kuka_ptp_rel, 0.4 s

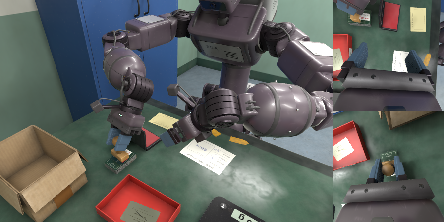R joints 126 41 -78 76 54 -75 -106, 914 -8 81, 57 -6 -82, -9 -100 1, 29. L joints 103 67 -48 90 -66 71 -55, 803 134 122, -5 -69 -73, -99 10 -3, 94. Torso joints 45. Camera 1203 403 512, -66 -51 -56, -60 80 -2

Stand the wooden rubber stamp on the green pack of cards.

R: PTP_REL {A1 -0.59, A2 -0.41, A3 -0.20, A4 -0.45, A5 -0.52, A6 0.52, A7 0.23}
R: GRIP(24.9)
L: GRIP(94.0)
